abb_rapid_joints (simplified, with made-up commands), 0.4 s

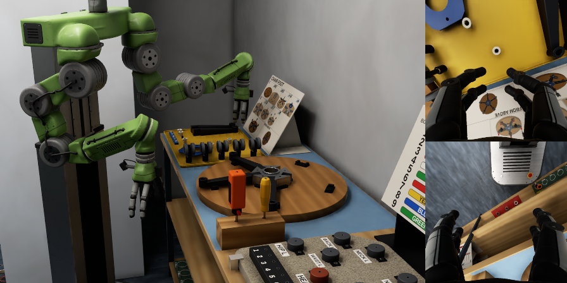R joints -5 -64 66 111 118 150 33, 266 -180 59, 0 0 -100, 0 100 0, 126, tips 18 -74 147, 18 74 147, -18 74 147, -18 -74 147. L joints 59 17 67 23 53 -142 -86, 336 640 124, -6 -2 -100, -14 99 -2, 35, tips 19 26 146, 18 -26 147, -18 -25 147, -18 25 146. Torso joints 677. Base. Camera 966 -1565 782, -31 90 -32, 95 32 -1
T_ROB_R: MoveAbsJ [-5.0,-63.6,65.8,111.3,118.3,150.0,33.2], v10, fine, tool0;
T_ROB_R: g_MoveTo 126.1;
T_ROB_R: Set_thumb [18.4,-73.8,146.7];
T_ROB_R: Set_index [18.4,73.7,146.7];
T_ROB_R: Set_middle [-18.4,73.7,146.7];
T_ROB_R: Set_ring [-18.4,-73.7,146.7];
T_ROB_L: MoveAbsJ [58.9,17.2,66.8,23.3,53.3,-142.4,-86.0], v10, fine, tool0;
T_ROB_L: g_MoveTo 35.2;
T_ROB_L: Set_thumb [18.5,25.6,146.5];
T_ROB_L: Set_index [18.4,-25.6,146.8];
T_ROB_L: Set_middle [-18.4,-25.4,146.6];
T_ROB_L: Set_ring [-18.4,24.8,146.3];
Set_torso [676.9];
Set_base [0.0,0.0,0.0];

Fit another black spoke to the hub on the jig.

T_ROB_R: MoveAbsJ [-5.0,-63.6,65.8,111.2,118.2,150.0,33.2], v10, fine, tool0;
T_ROB_L: MoveAbsJ [71.0,28.6,51.9,22.4,46.2,-133.3,-89.6], v300, fine, tool0;
T_ROB_L: g_MoveTo 35.0;
T_ROB_L: Set_thumb [18.5,25.1,146.9];
T_ROB_L: Set_index [18.4,-25.3,146.2];
T_ROB_L: Set_middle [-18.4,-25.6,147.0];
T_ROB_L: Set_ring [-18.4,24.9,146.4];
Set_base [0.0,-0.1,0.0];
